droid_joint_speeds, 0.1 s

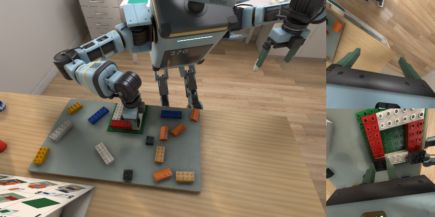R joints 107 69 -71 120 88 -97 -20, 439 -339 67, 0 0 -100, -94 34 0, 30. L joints 150 44 -86 105 117 -106 66, 448 206 280, 0 0 -100, 0 100 0, 110. Torso joints 333. Base. Camera 889 -331 683, -61 15 -77, 24 97 0

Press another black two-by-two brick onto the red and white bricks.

[0.06, 0.02, -0.21, -0.02, -0.05, 0.14, -0.02, 0.81, -0.02, 0.00, -0.01, 0.01, -0.01, 0.02, 0.00, 0.00, 0.009, 0.000, 0.000, 0.00]
